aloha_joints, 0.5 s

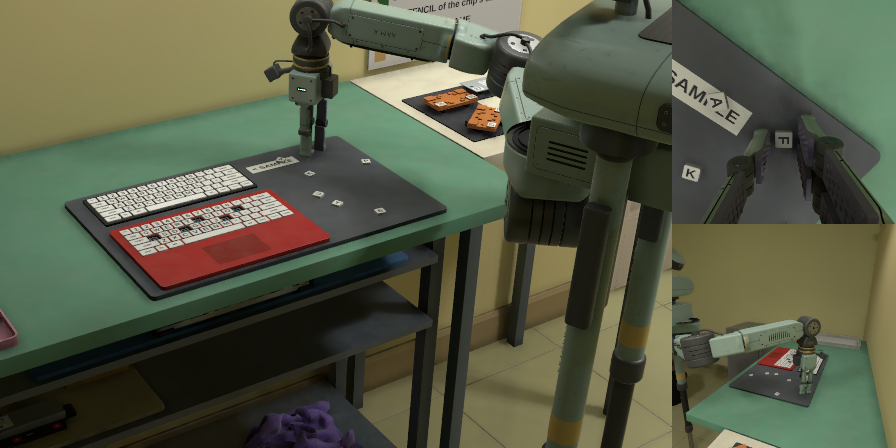R joints 64 102 -83 86 -79 98 12, 752 -190 26, 0 0 -100, 21 -98 0, 24. Torso joints 573. Base. Camera -258 1358 877, 46 -75 -48, -84 -54 3
[1.115, 1.774, -1.452, 1.502, -1.377, 1.703, 0.201, 0.20, 0.573, 0.000, 0.000, 0.000]

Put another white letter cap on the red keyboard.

[1.116, 1.772, -1.454, 1.504, -1.378, 1.700, 0.202, 0.09, 0.573, 0.000, 0.000, 0.000]
